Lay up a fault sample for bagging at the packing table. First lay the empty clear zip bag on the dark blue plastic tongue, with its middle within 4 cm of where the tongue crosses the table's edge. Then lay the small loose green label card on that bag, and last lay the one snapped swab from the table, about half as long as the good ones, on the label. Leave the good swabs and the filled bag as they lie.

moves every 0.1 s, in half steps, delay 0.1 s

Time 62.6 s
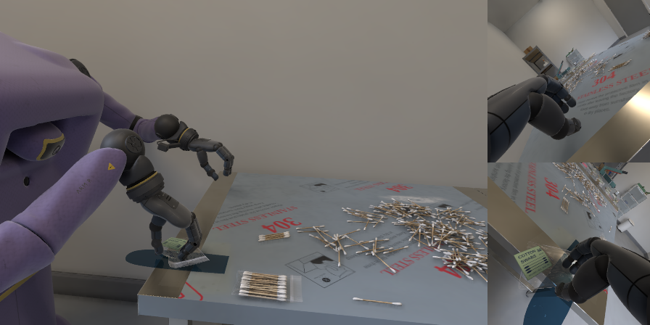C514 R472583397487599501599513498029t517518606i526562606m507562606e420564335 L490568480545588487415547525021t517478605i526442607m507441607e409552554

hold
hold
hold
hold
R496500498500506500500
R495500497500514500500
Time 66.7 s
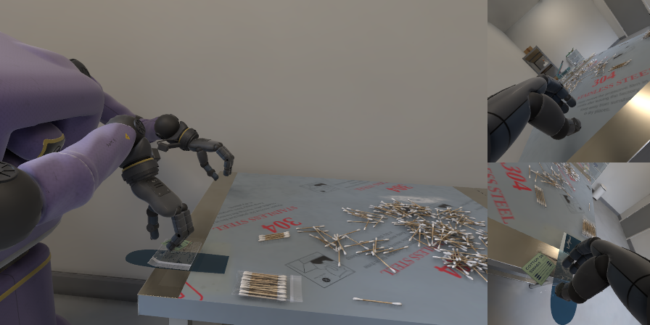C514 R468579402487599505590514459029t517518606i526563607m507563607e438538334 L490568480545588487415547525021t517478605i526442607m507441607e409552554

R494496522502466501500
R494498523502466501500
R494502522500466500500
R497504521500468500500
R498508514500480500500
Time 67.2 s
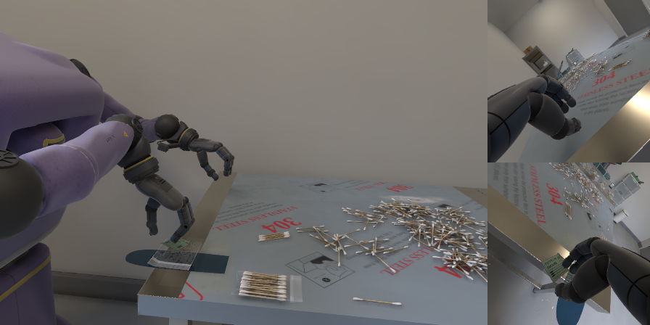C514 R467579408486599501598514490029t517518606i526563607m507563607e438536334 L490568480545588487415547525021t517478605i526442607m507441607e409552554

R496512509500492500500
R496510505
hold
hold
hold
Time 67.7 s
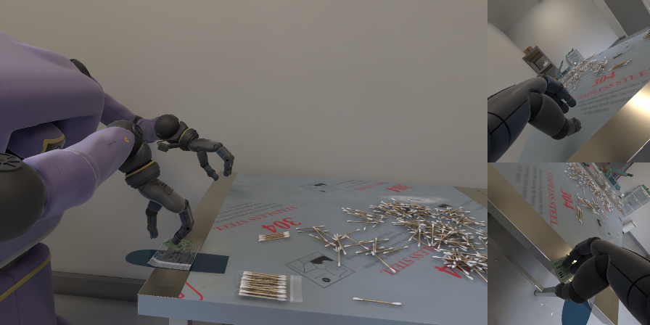C514 R467581410485599500599515499029t517518606i526563607m507563607e438537335 L490568480545588487415547525021t517478605i526442607m507441607e409552554

R498500499
R498504499
R498508499
R498510499
R498498499
Ri500501500m500501500
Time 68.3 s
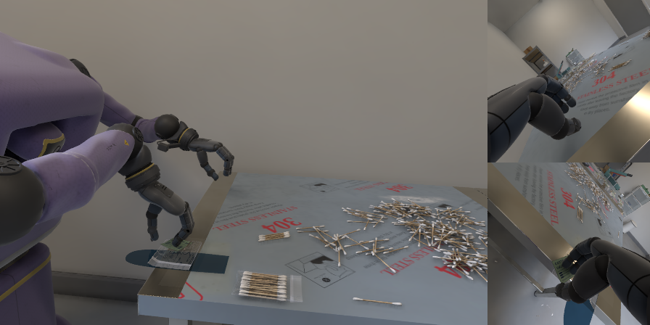C514 R467583410486599500599514499029t517518606i526562607m507562607e438537335 L490568480545588487415547525021t517478605i526442607m507441607e409552554

hold
hold
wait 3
R501498498500502500500
R505498498501508498500
R508500497501514498500
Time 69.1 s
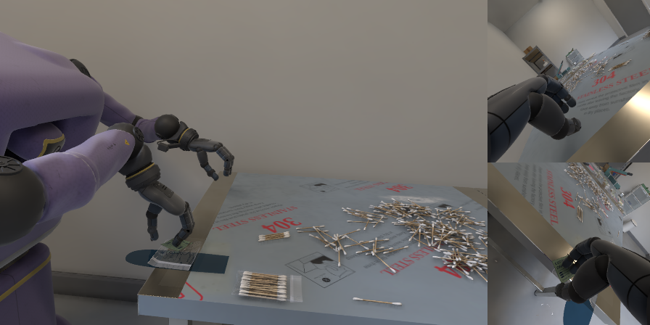C514 R467583410486599500599514497029t517518606i526562607m507562607e438538335 L490568480545588487415547525021t517478605i526442607m507441607e409552554

R507500499500514500500
R507502499500514500500
R508502497500514500500
R508500497500514500500i500501500
R508500497500514500500
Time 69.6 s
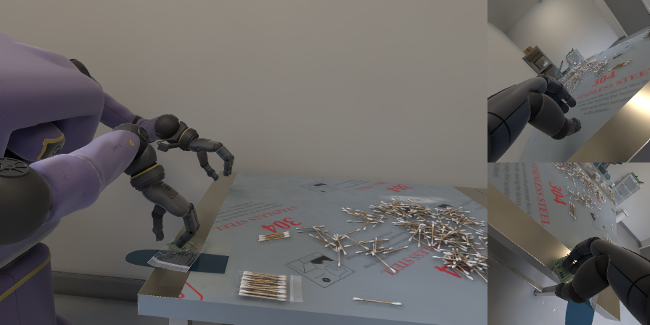C514 R470583410486599502598514483028t517518606i526562606m507562606e439539338 L490568480545588487415547525021t517478605i526442607m507441607e409552554

R505500498500510500500
hold
Ri500502501m500502501
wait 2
R498500499500504500500
R498500499500508500500i500503500
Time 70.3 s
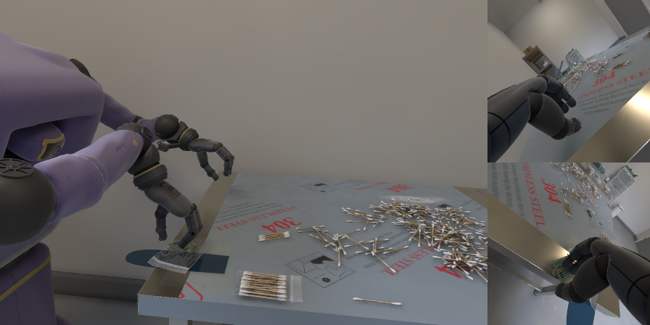C514 R471583410487599503597514479029t517518606i526562607m507562607e439539339 L490568480545588487415547525021t517478605i526442607m507441607e409552554

R498500499500512500500m500502500
R500500500500512500500
R499500502500512500500
R497498501502512501500
R497498501502510501500
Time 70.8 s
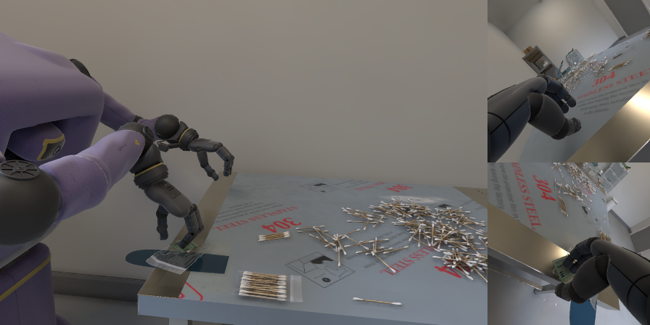C514 R471583410487599504594513469030t517518606i526564606m507564606e439540341 L490568480545588487415547525021t517478605i526442607m507441607e409552554

R498500499i500500501
Rm500500501
hold
Rm500500501
R498496499
R498490499
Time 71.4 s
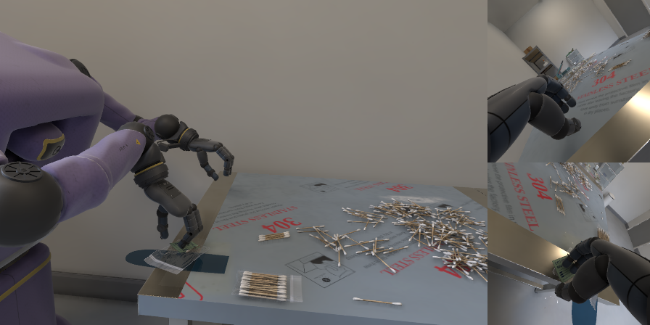C514 R471583410487599505593514466030t517518606i526563607m507563607e439541342 L490568480545588487415547525021t517478605i526442607m507441607e409552554

R503484497495502496500i500500499m500499500
R512484497492506488500i500499499m500499499
R521490497489508482500
R525496494487508481500
R522502495490506484500
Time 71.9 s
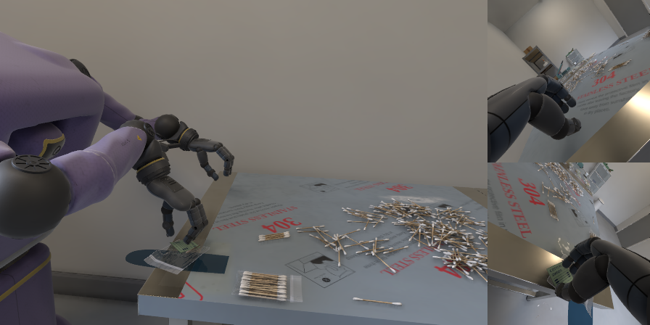C514 R475580410497600499592503461029t517518606i526562606m507562606e441539344 L490568480545588487415547525021t517478605i526442607m507441607e409552554

R515508496493504490500
R506508496
R501504498
hold
hold
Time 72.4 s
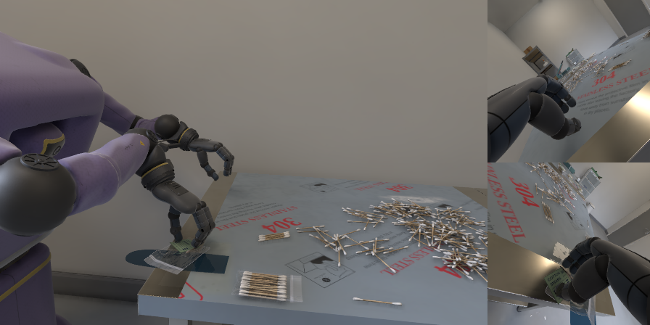C514 R478582409502600495591496459029t517518606i526562606m507562606e441539346 L490568480545588487415547525021t517478605i526442607m507441607e409552554

hold
R498500499
R498504499
R499508497
R499510497
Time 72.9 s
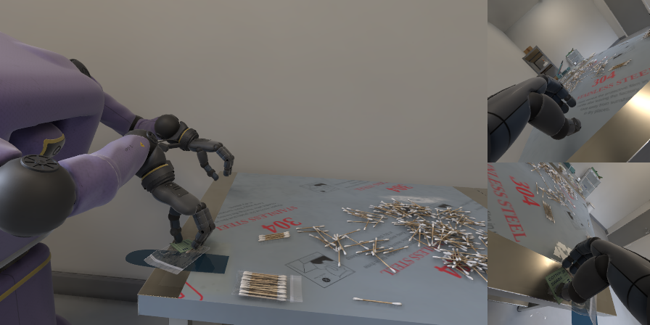C514 R478583409502600495591496459029t517518606i526562606m507562606e441540346 L490568480545588487415547525021t517478605i526442607m507441607e409552554

R498498499
hold
hold
hold
hold
hold
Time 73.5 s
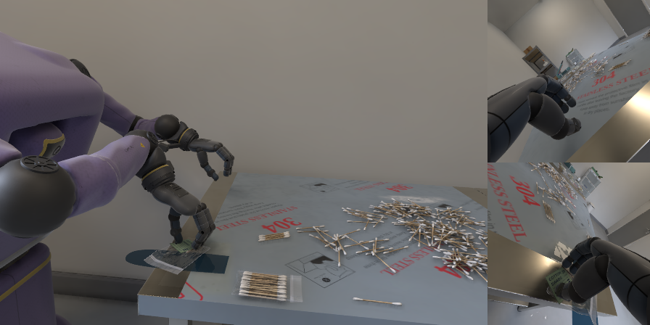C514 R478583409502600495591496459029t517518606i526562606m507562606e441540346 L490568480545588487415547525021t517478605i526442607m507441607e409552554

Rt500505500i500495500m500495500
R496498498
R494498499t500505500i500495500m500495500
R493498501i500498500m500499500
R493498501t501512497i500493498m500496499
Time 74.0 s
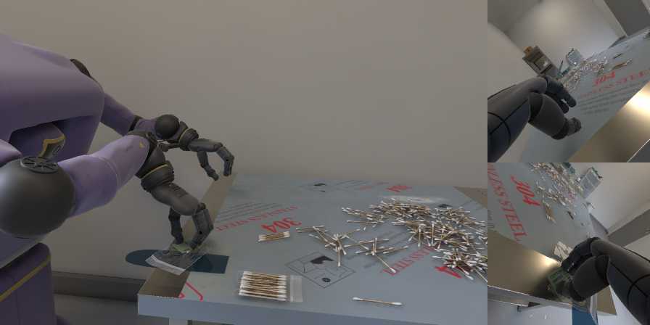C514 R477583409502600495591496459019t517523606i526557606m507557606e441540346 L490568480545588487415547525021t517478605i526442607m507441607e409552554

R493498501t500504499i500497499m500498500
Rt501512497i500491497m500495499
Rt499495501i500501501m500501501
Ri500502501m500502501
hold
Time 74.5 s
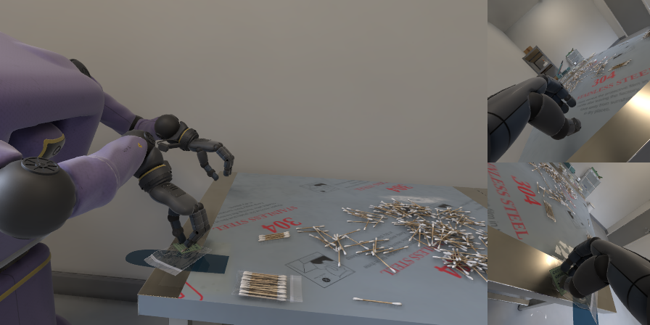C514 R476583409502600495591496459008t517530604i526553606m507553606e441540346 L490568480545588487415547525021t517478605i526442607m507441607e409552554

hold
hold
hold
Rt501501500i500499500m500499500
R496498500t501503500i500498500
Rt501513497i500492497m500496499
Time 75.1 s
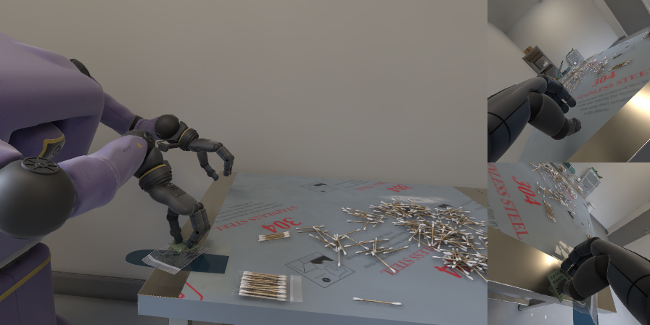C514 R476583409502600495591496459014t517525605i526555606m507555606e441540346 L490568480545588487415547525021t517478605i526442607m507441607e409552554

R493498501t500505499i500497499m500498499
R493498501t501513495i500490496m500495498
Rt500501500i500498499m500500501
Rt501509497i500492497m500497499
Rt499491503i500504502m500504502
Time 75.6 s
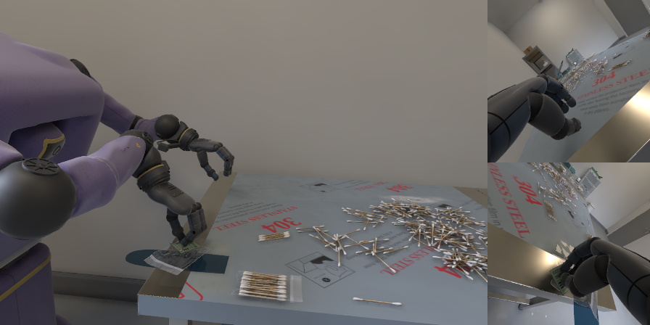C514 R475583410502600495591496459000t517536603i526549604m507549604e441541347 L490568480545588487415547525021t517478605i526442607m507441607e409552554

Rt500501500i500497500m500500501
R498496499t499493503i500503502m500504502
R498492499t500500501i500499500m500501501
R498488499t500504499i500497499m500499500
R498480499t501504499m500499500
